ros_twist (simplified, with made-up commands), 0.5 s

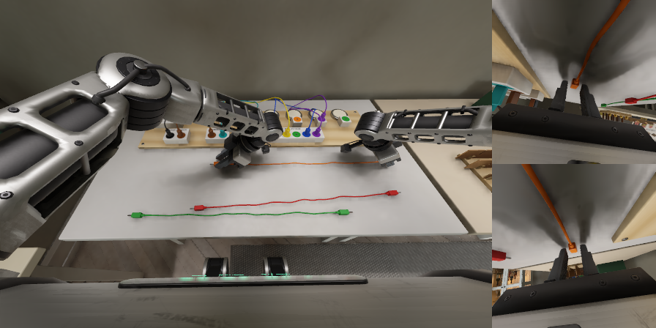R 435 -480 21, 1 -71 -71, 100 1 0, 25. L 433 82 21, 0 71 -70, -100 -1 0, 25. Base. Head -1 55. Camera 112 -1 463, 57 -1 -82, -1 -100 0

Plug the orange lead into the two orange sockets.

right_twist: {linear: {x: 0.000, y: 0.000, z: -0.013}, angular: {x: 0.00, y: 0.00, z: 0.00}}
right_gripper: {position: 0.017}
left_twist: {linear: {x: 0.000, y: 0.000, z: -0.013}, angular: {x: 0.00, y: 0.00, z: 0.00}}
left_gripper: {position: 0.017}
cmd_vel: {linear: {x: 0.000, y: 0.000}, angular: {z: 0.000}}
head: {pan: 0.00, tilt: 0.00}
